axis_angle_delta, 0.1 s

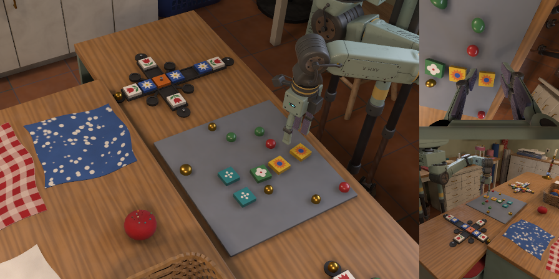R 560 132 61, 0 0 -100, -100 -5 0, 48. Camera 1446 625 1054, -52 -45 -73, -70 72 5

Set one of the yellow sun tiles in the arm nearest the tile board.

position: 0.5 2.7 -0.5; rotation: 0.00 -0.01 -1.00 5.3
